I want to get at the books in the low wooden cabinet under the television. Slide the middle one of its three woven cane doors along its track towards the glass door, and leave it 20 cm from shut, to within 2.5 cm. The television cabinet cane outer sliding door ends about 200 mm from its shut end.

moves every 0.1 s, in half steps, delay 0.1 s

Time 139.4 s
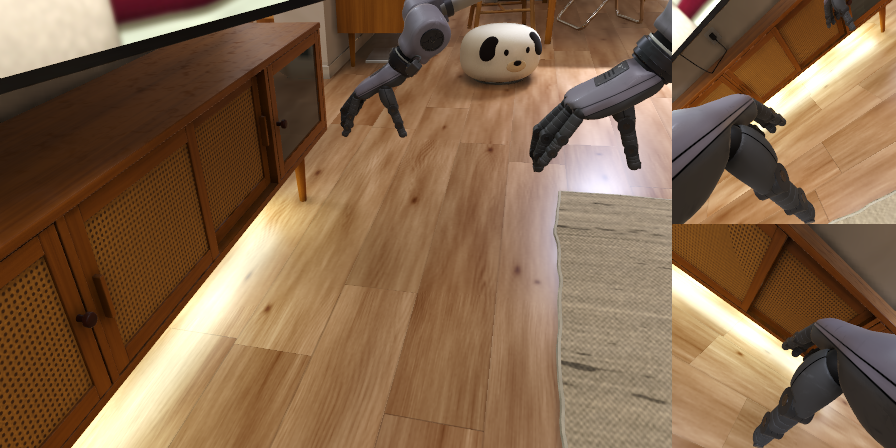C531 R514612527500600500405500531096t515488623i526605624m505606625r484606622l460602603e608526540 L578587424500600500595500469096t515512623i526395624m505394625r484394622l460398603e659506368

hold
R500504500e500504500 L500504500e500504500
R500516500e500516500 L500516500e500516500
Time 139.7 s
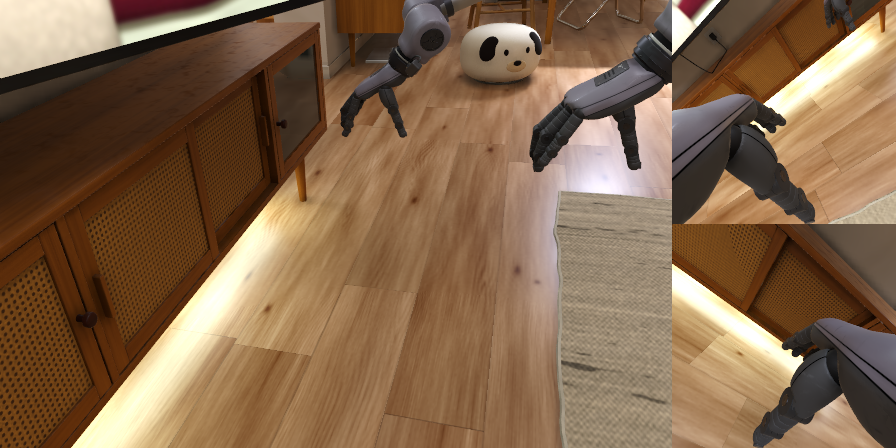C531 R514612527500600500405500531096t515488623i526605624m505606625r484606622l460602603e608526540 L578587424500600500595500469096t515512623i526395624m505394625r484394622l460398603e659507368

R500532500e500532500 L500532500e500532500
R500546500e492532503 L500546500e507550505
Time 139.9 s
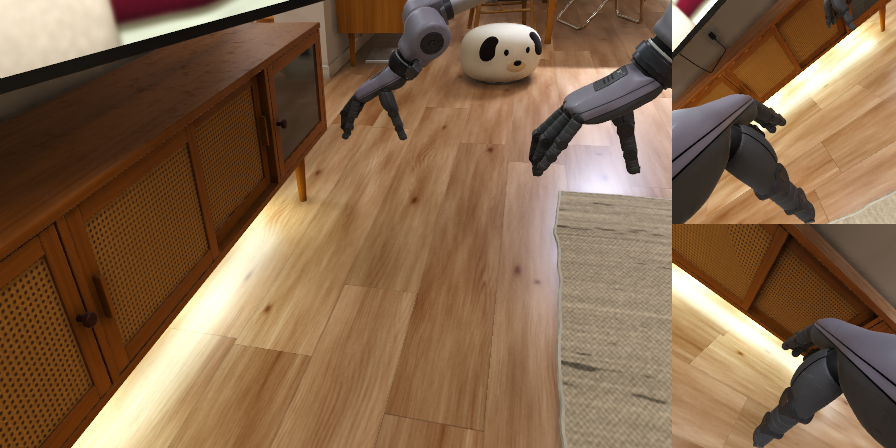C531 R514616527500600500405500531096t515488623i526605624m505606625r484606622l460602603e608529540 L578591424500600500595500469096t515512623i526395624m505394625r484394622l460398603e659510368

R500554500e470508511 L500554500e519566516
R497548501e475512509 L499550502e514558512
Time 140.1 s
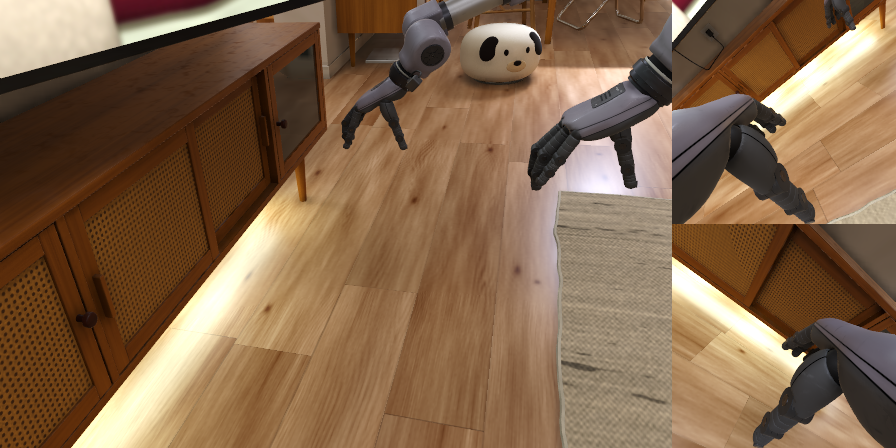C531 R514620527500600500405500531096t515488623i526605624m505606625r484606622l460602603e607531541 L578595423500600500595500469096t515512623i526395624m505394625r484394622l460398603e660514369

R497544501e492534503 L499546502e505548504
R499546497e499542502 L500544500e503546503
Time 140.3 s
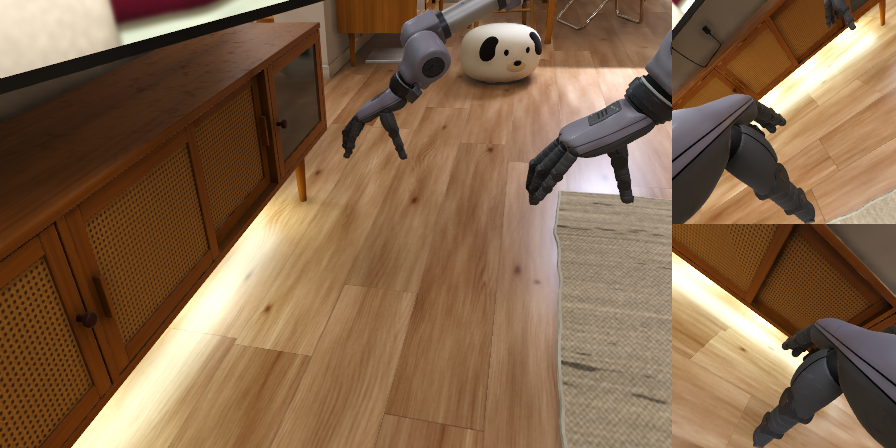C531 R514626527500600500405500531096t515488623i526605624m505606625r484606622l460602603e604532542 L578601424500600500595500469096t515512623i526395624m505394625r484394622l460398603e662520370

R501544496e500544500 L501542498e498542499
R500544500e503546499 L500544500e498542499
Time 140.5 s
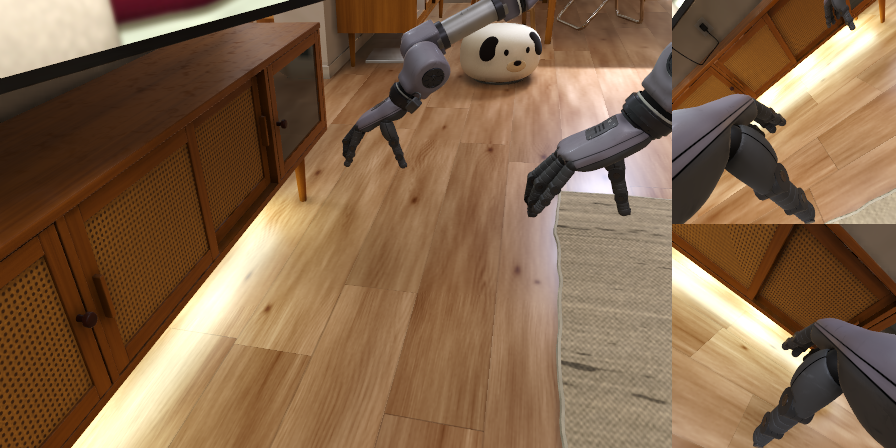C531 R514631527500600500405500531096t515488623i526605624m505606625r484606622l460602603e604537542 L578605424500600500595500469096t515512623i526395624m505394625r484394622l460398603e662525371

R497540501e505552498 L500540500e495536496
R497532501e528576490 L499532502e483520484
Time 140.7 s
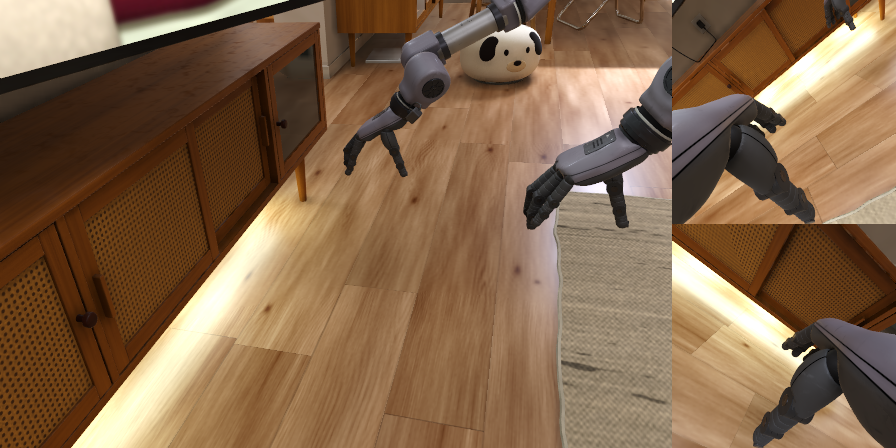C531 R514636527500600500405500531096t515488623i526605624m505606625r484606622l460602603e604545542 L578611424500600500595500469096t515512623i526395624m505394625r484394622l460398603e661532370

R500516500e528560490 L500516500e481504484
hold
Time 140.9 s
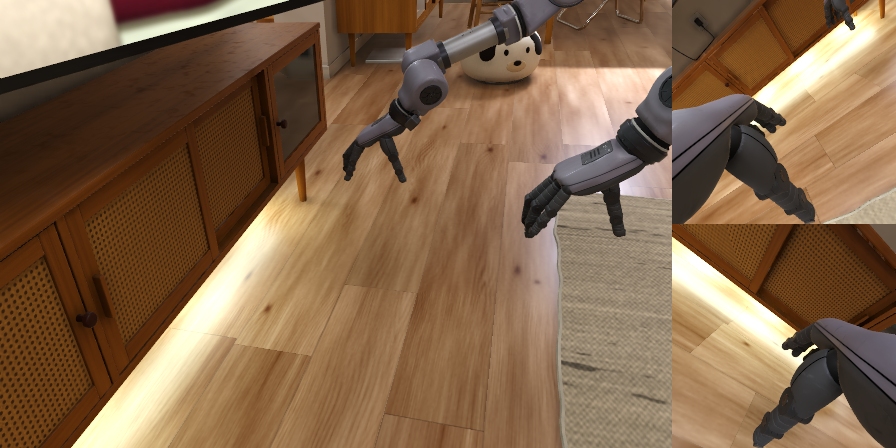C531 R514639527500600500405500531096t515488623i526605624m505606625r484606622l460602603e608553540 L578613424500600500595500469096t515512623i526395624m505394625r484394622l460398603e659533368

hold
hold
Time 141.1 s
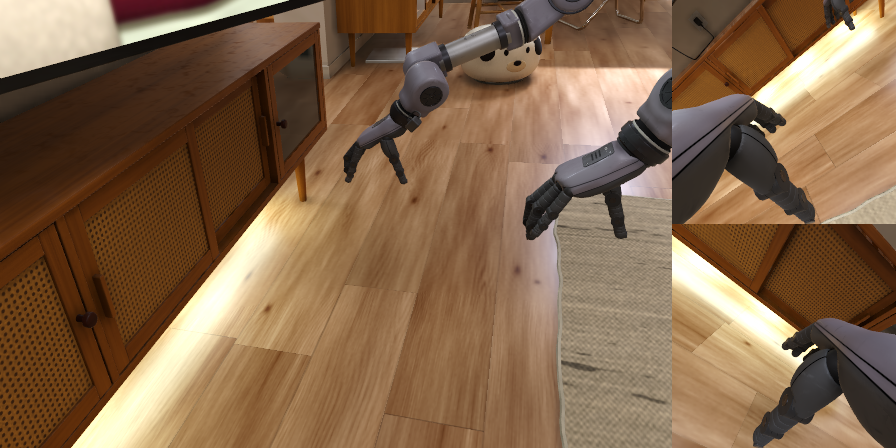C531 R514638527500600500405500531096t515488623i526605624m505606625r484606622l460602603e608553540 L578613423500600500595500469096t515512623i526395624m505394625r484394622l460398603e659533368

hold
hold
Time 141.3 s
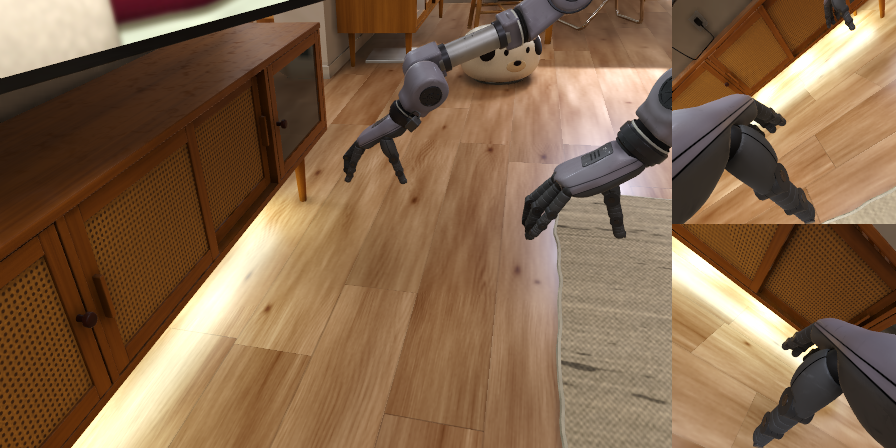C531 R513638527500600500405500531096t515488623i526605624m505606625r484606622l460602603e608553540 L578613424500600500595500469096t515512623i526395624m505394625r484394622l460398603e659533368

B502503497
B507510488
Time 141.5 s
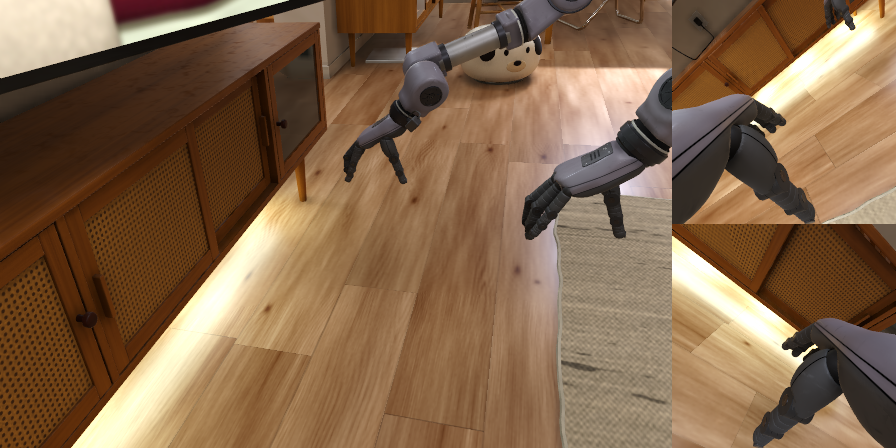C531 R514638527500600500405500531096t515488623i526605624m505606625r484606622l460602603e608553540 L578613424500600500595500469096t515512623i526395624m505394625r484394622l460398603e659533368

B514520475
B521529463
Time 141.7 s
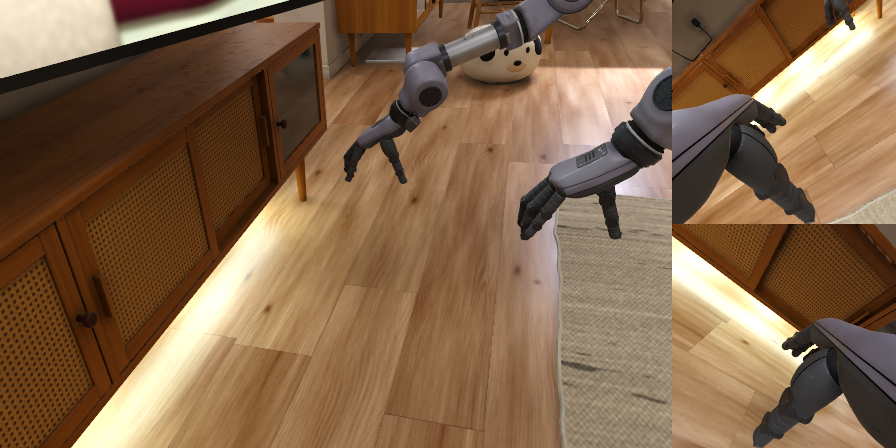C531 R512639530500600500406500534096t515488623i526605624m505606625r484606622l460602603e606553539 L573614425500600500594500466096t515512623i526395624m505394625r484394622l460398603e650533365

B528538453
B533544444
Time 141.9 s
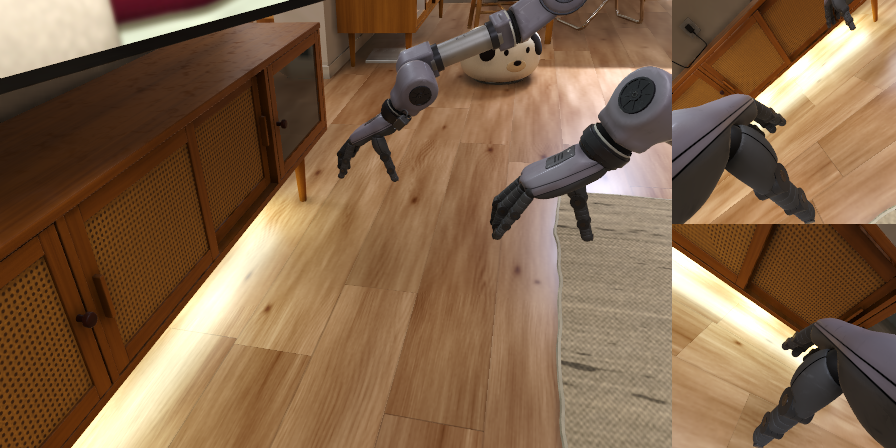C531 R506639534500600500409500541096t515488623i526605624m505606625r484606622l460602603e601553538 L560613425500600500591500459096t515512623i526395624m505394625r484394622l460398603e634533361

B536548438
R497500501 B539551435
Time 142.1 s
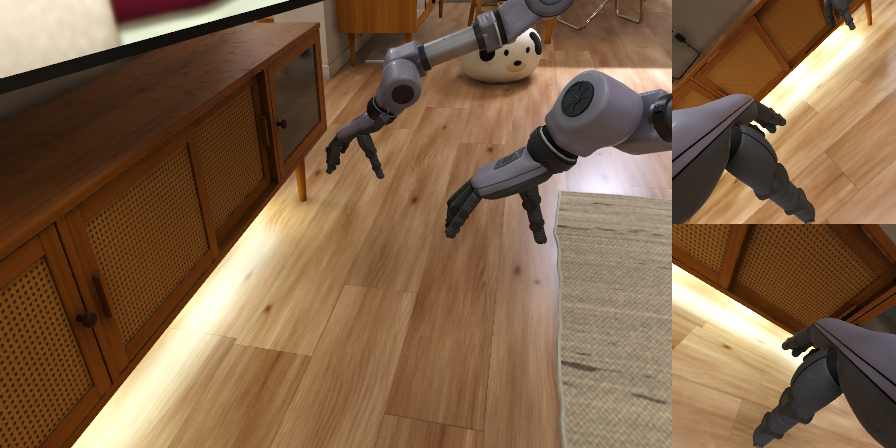C531 R500639541500600500413500549096t515488623i526605624m505606625r484606622l460602603e595553536 L542613427500600500587500451096t515512623i526395624m505394625r484394622l460398603e610533357

B539550436
B538549437
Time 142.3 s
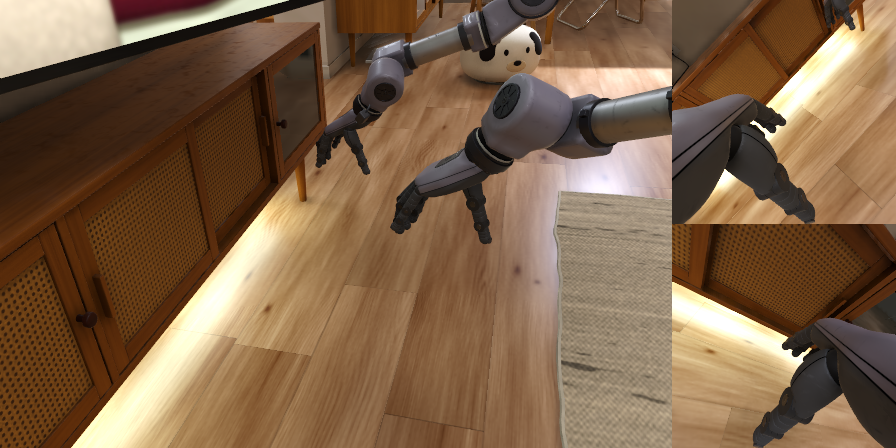C531 R493638549500600500418500558096t515488623i526605624m505606625r484606622l460602603e587552535 L524613432500600500582500442096t515512623i526395624m505394625r484394622l460398603e585533355

B535546441
B531541446
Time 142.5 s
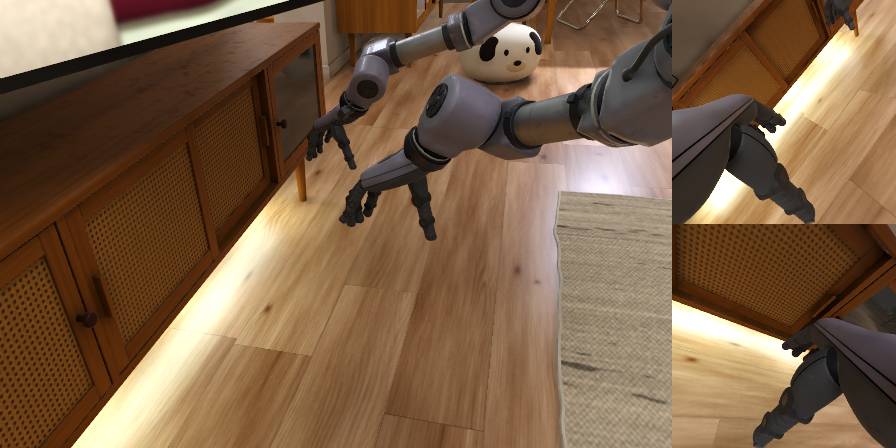C531 R488638558500600500424500565096t515488623i526605624m505606625r484606622l460602603e581552534 L508613438500600500576500435096t515512623i526395624m505394625r484394622l460398603e562533355

B527536453
B521528464
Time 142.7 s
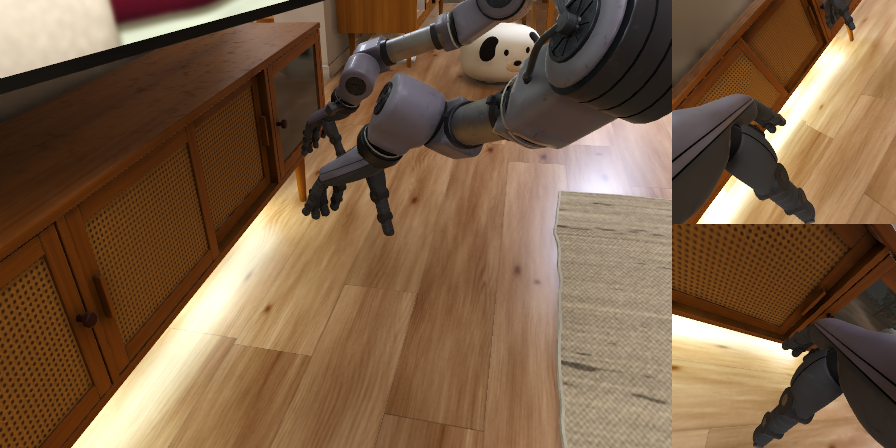C531 R485638565500600500429500570096t515488623i526605624m505606625r484606622l460602603e576552534 L496613444500600500571500430096t515512623i526395624m505394625r484394622l460398603e544533357

B514519476
B506509489
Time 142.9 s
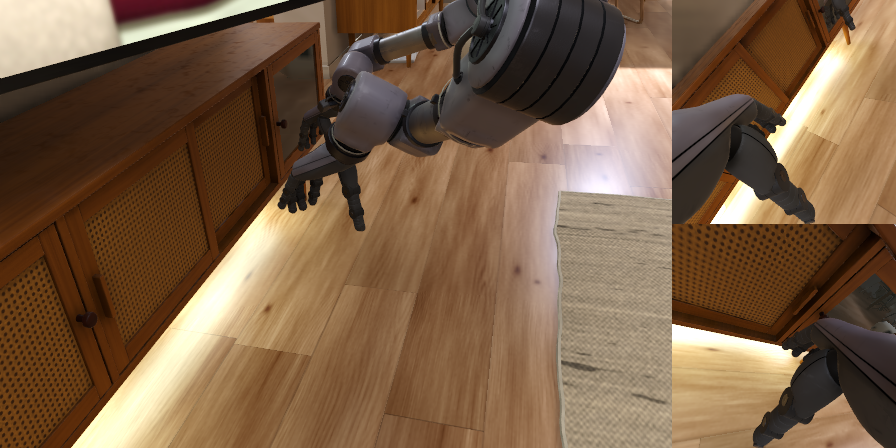C531 R482638569500600500432500573096t515488623i526605624m505606625r484606622l460602603e573552535 L488613447500600500568500427096t515512623i526395624m505394625r484394622l460398603e534533359

hold
hold
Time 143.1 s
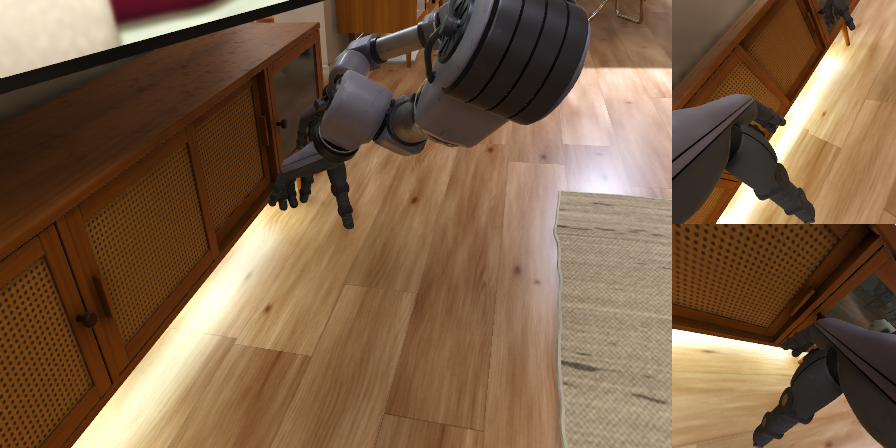C531 R483638569500600500432500574096t515488623i526605624m505606625r484606622l460602603e572552535 L488613448500600500568500426096t515512623i526395624m505394625r484394622l460398603e532533359

hold
hold
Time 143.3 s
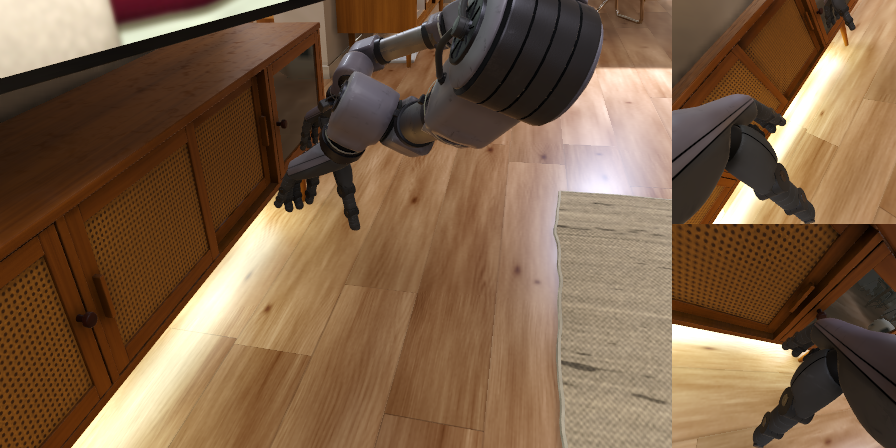C531 R485639569500600500432500573096t515488623i526605624m505606625r484606622l460602603e573552535 L490613447500600500568500427096t515512623i526395624m505394625r484394622l460398603e533533359

hold
hold
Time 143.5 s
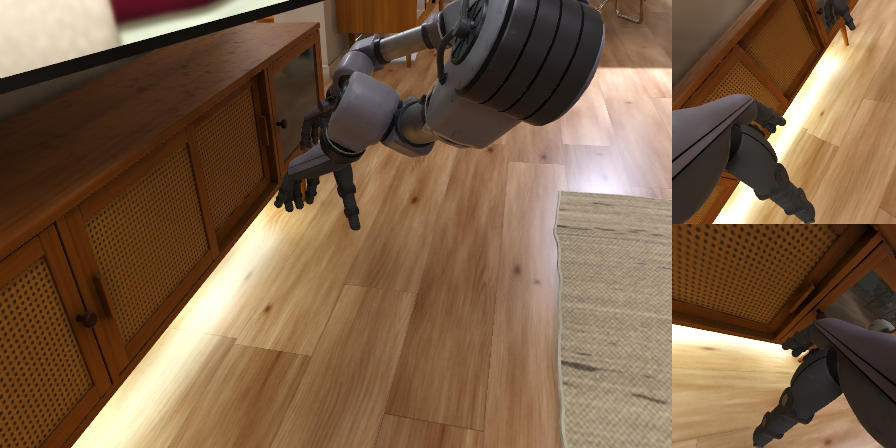C531 R484638569500600500432500573096t515488623i526605624m505606625r484606622l460602603e573552535 L489613448500600500568500427096t515512623i526395624m505394625r484394622l460398603e533533359

hold
L492506499497512497500t500499500i500501500m500501500r500501500
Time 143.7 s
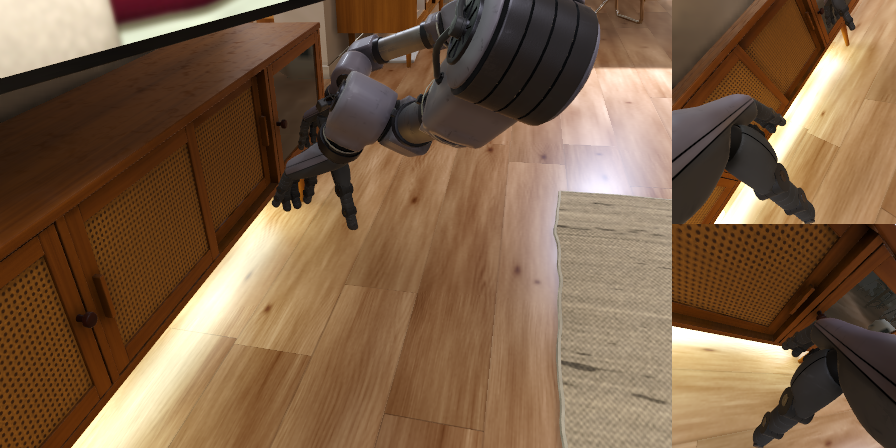C531 R484638569500600500432500573096t515488623i526605624m505606625r484606622l460602603e573552535 L489613447500600500568500427096t515512623i526395624m505394625r484394622l460398603e533533359

L475514498495524491500t500496501i500504501m500504500r500504500l501503502
L447520498500528485500t500493501i499507501m500508500r501507500l501505503
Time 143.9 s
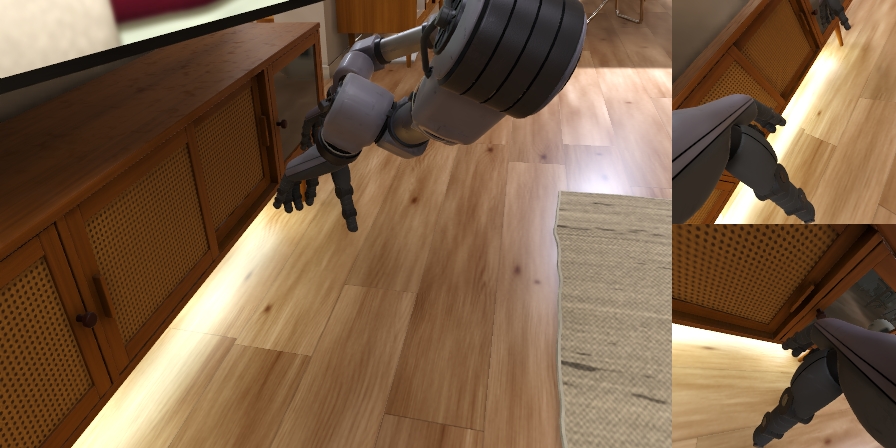C531 R485639569500600500432500574096t515488623i526605624m505606625r484606622l460602603e573552535 L488615447503600498561497421096t515511623i526396625m505395625r484395622l460398603e524528360

L431524496506522479500t500491501i499509501m500510500r501510500l502508504
L426520492518502477500t500490500i499510500m500511500r501511500l502508504
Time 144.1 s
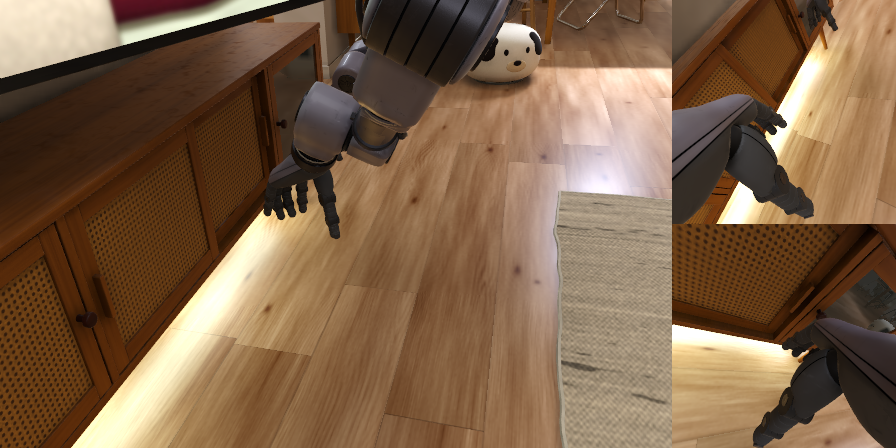C531 R483638569500600500432500573096t515488623i526605624m505606625r484606622l460602603e573552535 L480618447511599499553494415088t515505624i525402626m505401625r485401622l461403606e511522364

L429516489528482479500t500489500i499510500m500511500r501511500l502509503
L438512484532470485500t500489500i499510500m500511500r501511500l502509502
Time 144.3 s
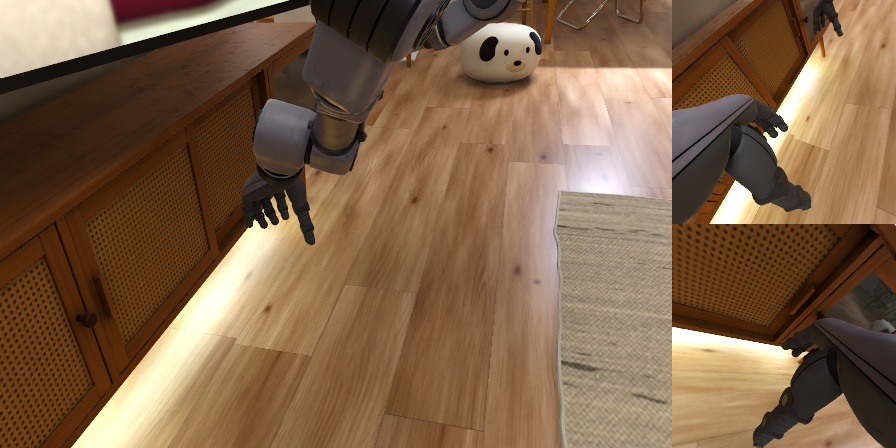C531 R483638569500600500432500573096t515488623i526605624m505606625r484606622l460602603e573552535 L474619446517598507555496417078t515500624i525407626m505406625r485406622l462407608e508520365

L444510484535464488500t500489500i499510500m500511500r501511500l502509501
L450508484535464493500t500489500i499511500m500511500r501511500l502509500
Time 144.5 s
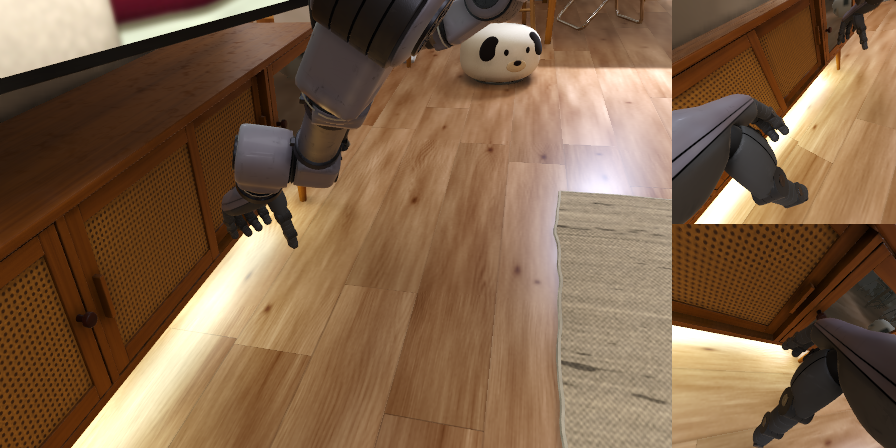C531 R484639569500600500432500573096t515488623i526605624m505606625r484606622l460602603e573552535 L467620445521595522565503424065t515494624i524413626m505413625r486413622l464414609e507521366

L455508484536460495500t500489500i499511500m500511500r501511500l502509500
L461508484534460496500t500490500i499511500m500511500r501511500l502510500
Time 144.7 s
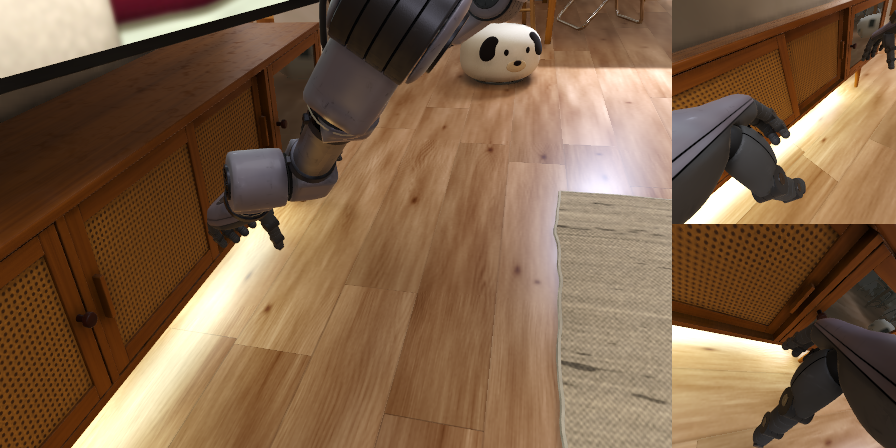C531 R484638569500600500432500573096t515488623i526605624m505606625r484606622l460602603e573552535 L460620444518589541578513438048t515485624i523422626m505422625r486422622l465421609e512527365

L465508484534460496500t500490500i499506500m500507500r500505500l501506500
L465508484535460499500t500492500i499506500m500505500r500505500l501505500e537546504
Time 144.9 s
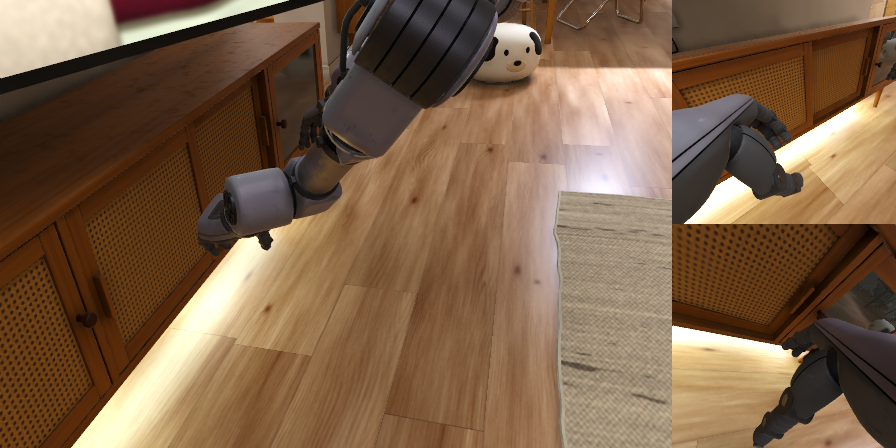C531 R484638569500600500432500573096t515488623i526605624m505606625r484606622l460602603e573552535 L457620443514585552584517449039t515481624i523427626m505427625r487427622l466426609e515530365

L465508484532460502500t500497500m500504500r500504500l501504500
L464508483532460502500t500501500i500502500m500501500
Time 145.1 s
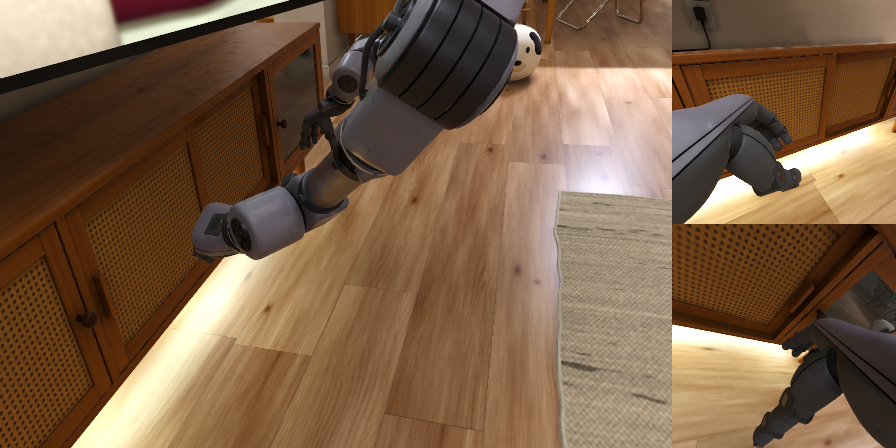C531 R484639569500600500432500573096t515488623i526605624m505606625r484606622l460602603e573553534 L452621441502575566592524470030t515476624i523430626m505430625r487429622l467429609e520536365

L468510483532460502500t500494499i500505499m500503500
L472510484531458504500t500499500i500501500m500501500
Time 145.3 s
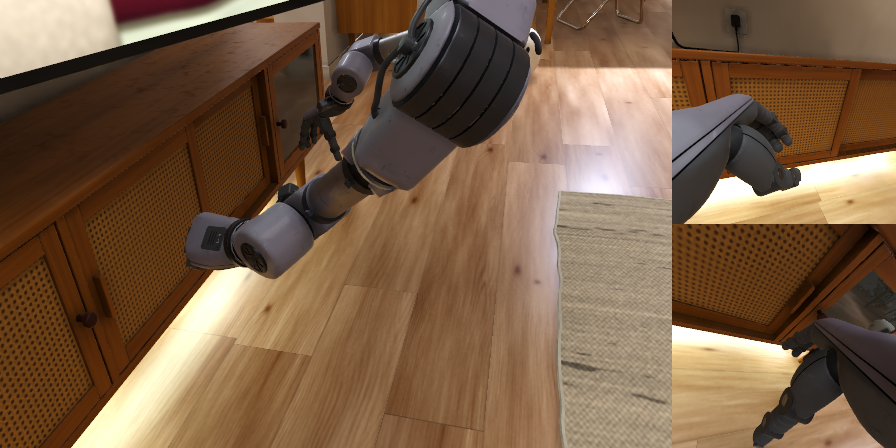C531 R484638569500600500432500573096t515488623i526605624m505606625r484606622l460602603e573553534 L448621439492566574595527487030t515476624i522431626m505431625r487431622l467430609e525542367

R502500501 L470510484531458504500t500496499i500503499
L468510483529458503500t500502500i500498500
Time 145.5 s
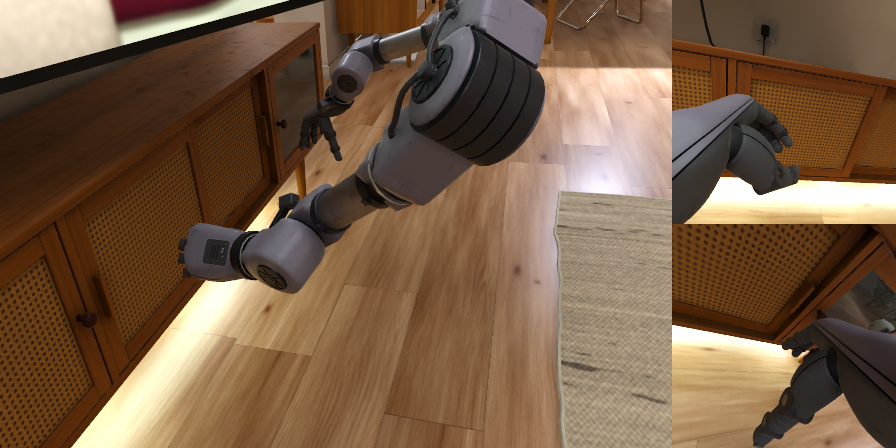C531 R484639569500600500432500573096t515488623i526605624m505606625r484606622l460602603e573553534 L444622438478557579596529506026t515474624i522433625m505432625r487431622l467430609e528548370

L467510485529458503500i500499500
L469512485527458502500
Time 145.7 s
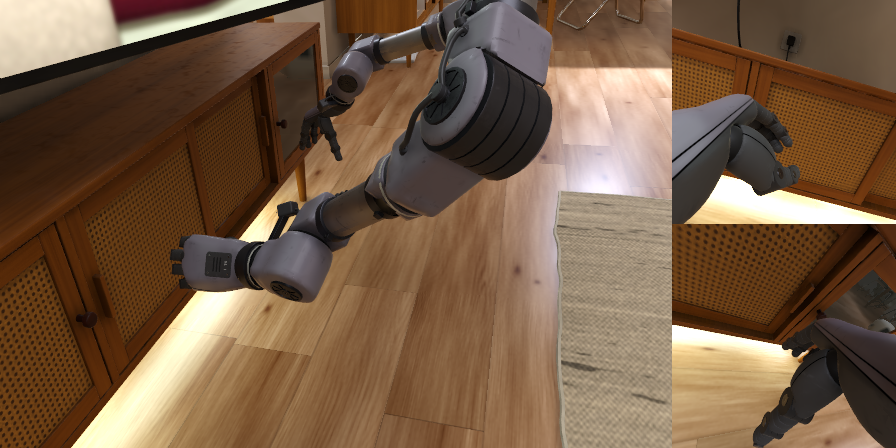C531 R484638569500600500432500573096t515488623i526605624m505606625r484606622l460602603e573553534 L440623436464547581593528524027t515474624i522432625m505432625r487431622l467430609e531553373

L472512484526456504500
L470514484525456503500
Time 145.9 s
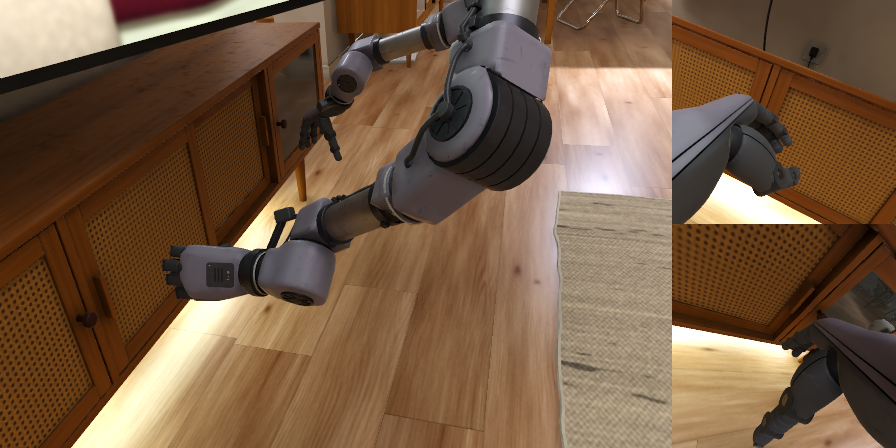C531 R484638569500600500432500573096t515488623i526605624m505606625r484606622l460602603e573553534 L436624434451539578587526542028t515475624i522432625m505432625r487431622l467430609e532558377

L468514483525454502500
L468514483523454501500
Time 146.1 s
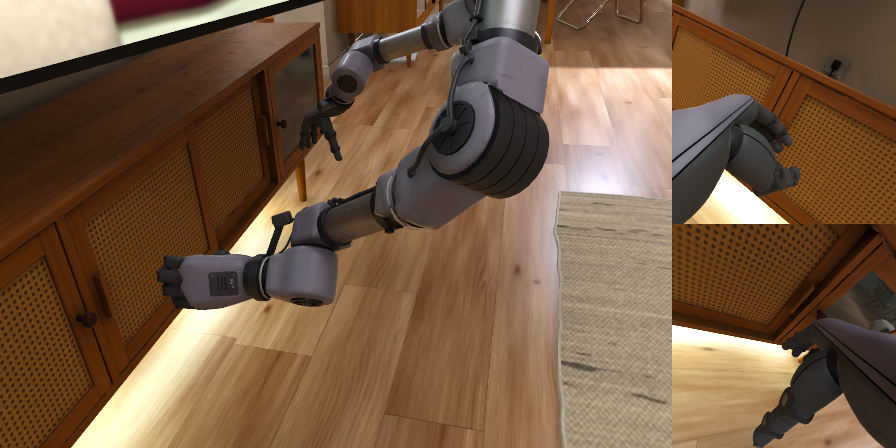C531 R484639569500600500432500574096t515488623i526605624m505606625r484606622l460602603e573553534 L432625432438531572578522559028t515475624i522432625m505432625r487431622l467430609e533562382

L470514484522454500500
L468516483522452498500
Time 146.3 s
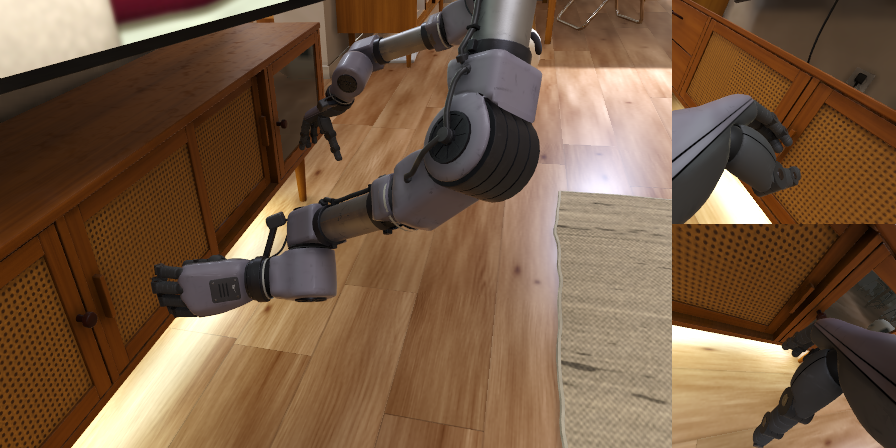C531 R484638569500600500432500573096t515488623i526605624m505606625r484606622l460602603e573553534 L429626429426525562567516573028t515475624i522432625m505432625r487431622l467430609e532566387

L470516484520452497500
L473514487517456496500
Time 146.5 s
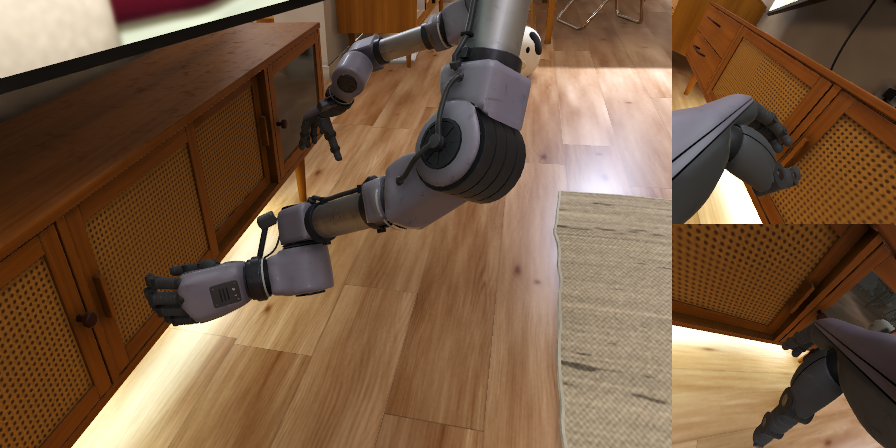C531 R484638569500600500432500574096t515488623i526605624m505606625r484606622l460602603e573553534 L425628427416521550552509585028t515475624i522432625m505432625r487431622l467430609e530569393

L477514488513462494500
L482510491510470496500
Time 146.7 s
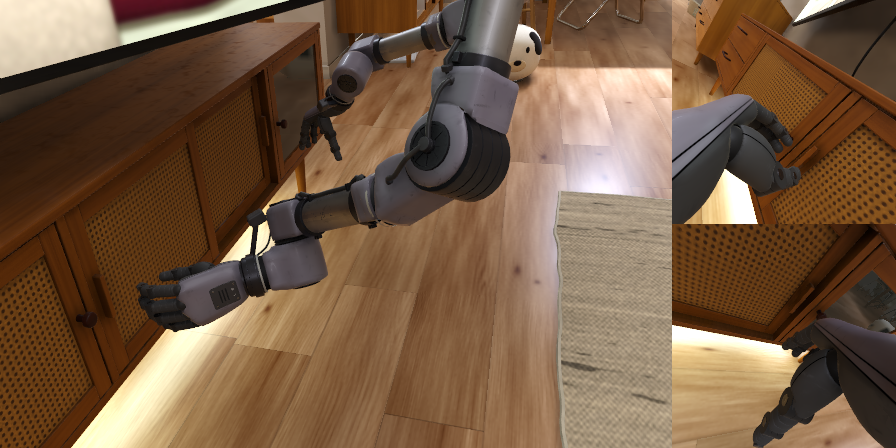C531 R484638569500600500432500574096t515488623i526605624m505606625r484606622l460602603e573553534 L423629426411520541542505591028t515475624i522432625m505432625r487431622l467430609e529570395

L488506493506480496500
L494504498503490497500
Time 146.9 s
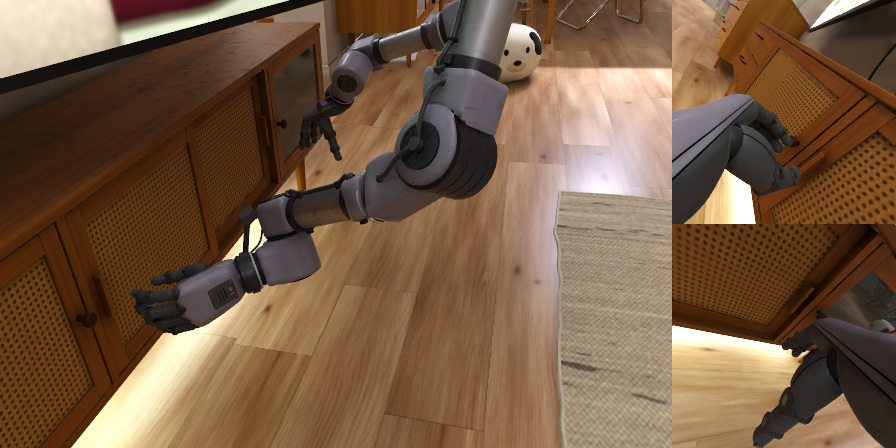C531 R484638569500600500432500573096t515488623i526605624m505606625r484606622l460602603e573553534 L421630424407521531532500595028t515475624i522432625m505432625r487431622l467430609e526571400

hold
hold
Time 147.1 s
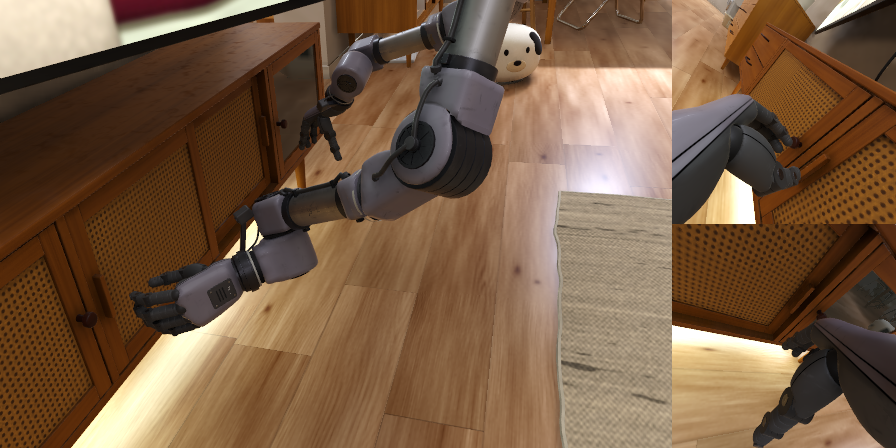C531 R484638569500600500432500573096t515488623i526605624m505606625r484606622l460602603e573553534 L421630424407521530530499595028t515475624i522432625m505432625r487431622l467430609e525571401

hold
L471504508499498502500
L442510516
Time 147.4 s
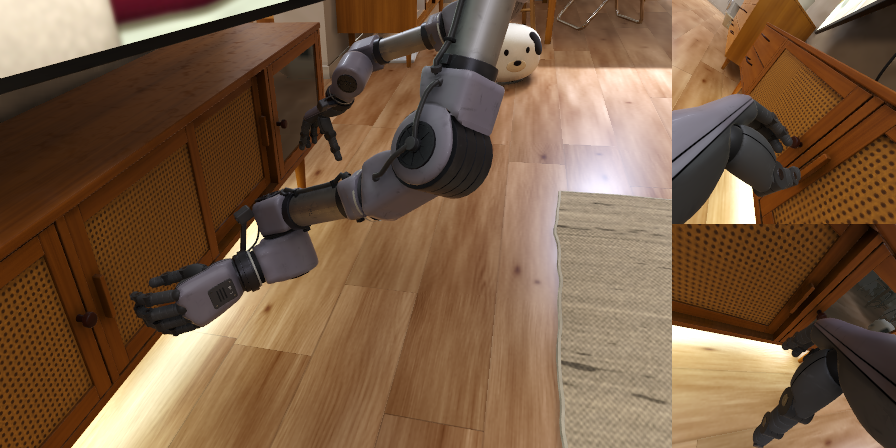C531 R484638569500600500432500573096t515488623i526605624m505606625r484606622l460602603e573553534 L420631424407521530530500595028t515475624i522432625m505432625r487431622l467430609e524572403

L434512521
L439512519i500502500m500502500r500502500l500502500
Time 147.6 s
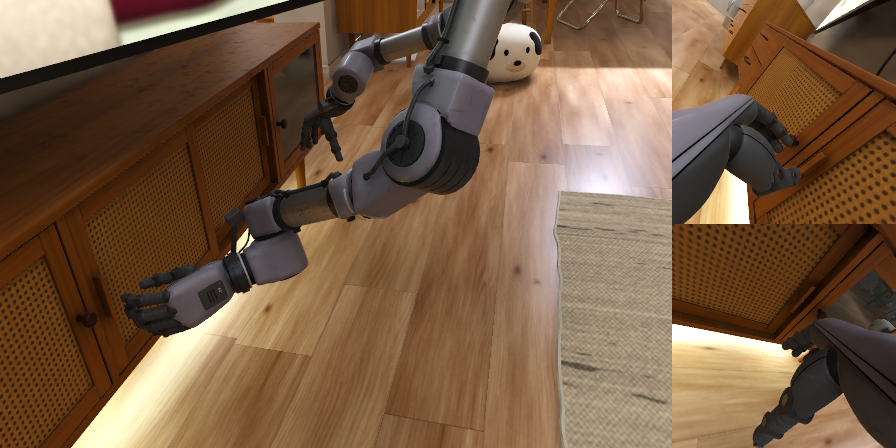C531 R484639569500600500432500573096t515488623i526605624m505606625r484606622l460602603e573553534 L415632426406520529530500596028t515475624i522432625m505432625r487431622l467430609e521572407

L454512514t500496500i500505500m500505500r500505500l501505500
L473508509m500505500
